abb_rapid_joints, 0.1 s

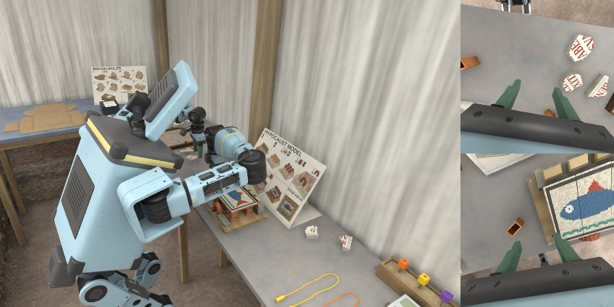R joints 127 14 -93 102 -81 88 98, 434 1 972, 0 0 -100, -19 -98 0, 64. L joints 130 50 -102 108 -83 86 -134, 488 250 957, 0 0 -100, 19 98 0, 65. Torso joints 403. Base. Camera -209 -991 1738, 52 71 -48, 82 -57 4
T_ROB_R: MoveAbsJ [126.6,14.0,-93.1,101.6,-80.9,87.5,98.0], vmax, fine, tool0;
T_ROB_R: g_MoveTo 64.5;
T_ROB_L: MoveAbsJ [130.1,50.5,-101.7,108.1,-82.5,85.8,-134.4], vmax, fine, tool0;
T_ROB_L: g_MoveTo 64.5;
Set_torso [403.5];
Set_base [0.0,0.0,0.0];

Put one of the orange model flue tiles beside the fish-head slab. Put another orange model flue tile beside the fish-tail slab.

T_ROB_R: MoveAbsJ [126.7,14.0,-93.1,101.7,-80.9,87.5,98.1], vmax, fine, tool0;
T_ROB_L: MoveAbsJ [130.1,50.6,-101.7,108.2,-82.5,85.8,-134.4], vmax, fine, tool0;
Set_base [0.8,32.5,-0.7];
